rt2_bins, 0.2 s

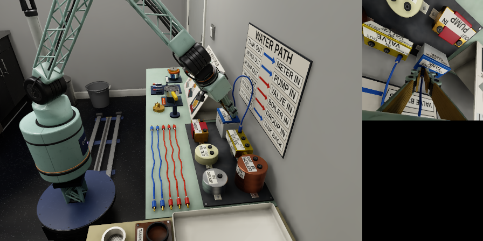R 885 -275 138, 55 24 -80, -39 92 1, 13. Camera 554 -1172 701, 10 83 -55, 99 -12 0

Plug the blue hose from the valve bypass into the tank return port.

0 128 128 124 128 128 128 255
